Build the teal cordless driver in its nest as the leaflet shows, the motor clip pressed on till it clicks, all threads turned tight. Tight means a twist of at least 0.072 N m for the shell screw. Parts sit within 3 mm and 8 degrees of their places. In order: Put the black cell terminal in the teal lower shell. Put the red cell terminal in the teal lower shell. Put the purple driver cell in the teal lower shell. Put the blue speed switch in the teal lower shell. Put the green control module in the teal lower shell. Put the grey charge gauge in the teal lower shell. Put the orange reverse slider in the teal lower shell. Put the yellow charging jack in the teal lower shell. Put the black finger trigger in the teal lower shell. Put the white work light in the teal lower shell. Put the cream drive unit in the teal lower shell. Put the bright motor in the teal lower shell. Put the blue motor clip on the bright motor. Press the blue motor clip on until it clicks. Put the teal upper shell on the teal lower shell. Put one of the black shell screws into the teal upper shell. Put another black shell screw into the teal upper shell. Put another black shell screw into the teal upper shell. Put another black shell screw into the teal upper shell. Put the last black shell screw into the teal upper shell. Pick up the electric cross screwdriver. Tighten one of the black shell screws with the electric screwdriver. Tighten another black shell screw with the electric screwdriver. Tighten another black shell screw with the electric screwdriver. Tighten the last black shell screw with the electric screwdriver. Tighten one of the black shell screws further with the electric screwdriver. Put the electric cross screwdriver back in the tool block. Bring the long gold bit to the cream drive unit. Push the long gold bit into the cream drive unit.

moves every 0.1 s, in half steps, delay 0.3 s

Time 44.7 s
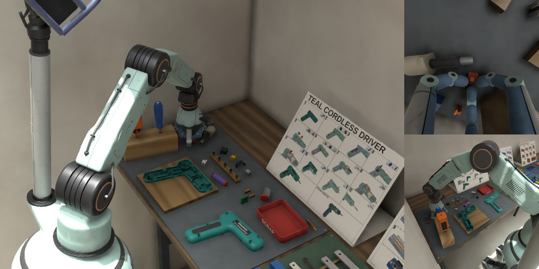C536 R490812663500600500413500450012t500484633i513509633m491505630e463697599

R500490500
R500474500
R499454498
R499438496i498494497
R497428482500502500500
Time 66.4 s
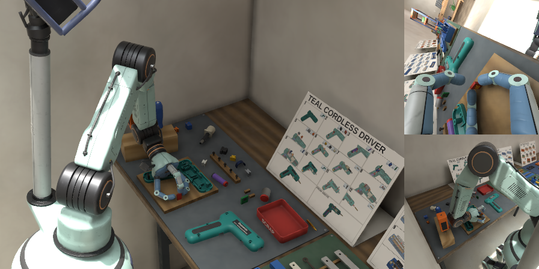C536 R483805584547542423478591536026t500479633i518510632m482511633e453696603

R496480506505502502500
R494472507510502505500
R496464506516500509500
R498460505523500515500
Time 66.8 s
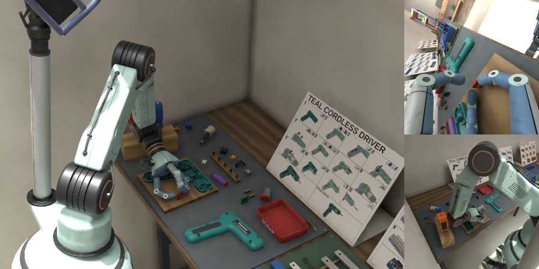C536 R483803585547543423477590536026t500479633i518510632m482511633e453695602

R500466500536500522500
R504474494550500530500
R507482491556500534500
R506486489557502536500
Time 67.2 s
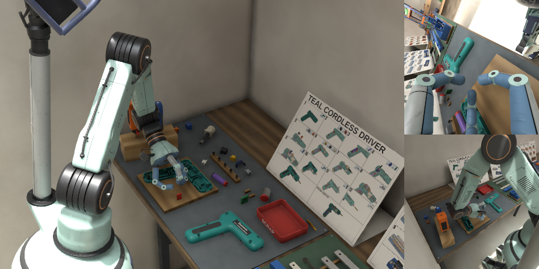C536 R482796586542558430470581550026t500479633i518510632m482511633e451684593

R505488490557502536500
R505490490556500534500
R507490491549500528500
R509492495541500523500
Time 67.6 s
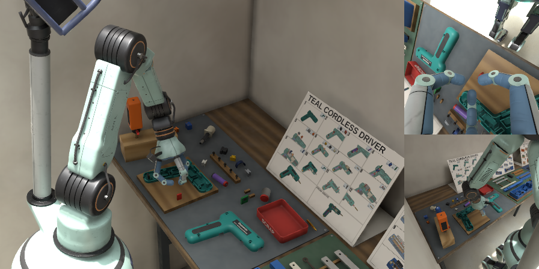C536 R483793585522590462454544577026t500479633i518510632m482511633e450666567

R506496498527498515500
R502498499516498509500
R500498500508500505500
hold
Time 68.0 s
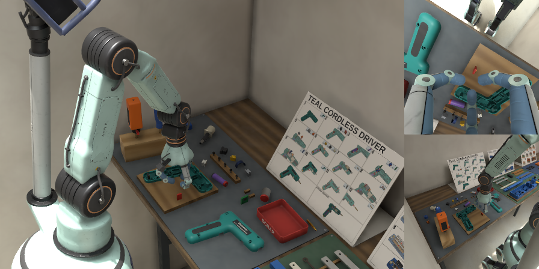C536 R484792584503600495449506586026t500479633i518510632m482511633e447660549

R500500500
hold
Ri500500501m499500500
Rt500493506i506504506m493503506
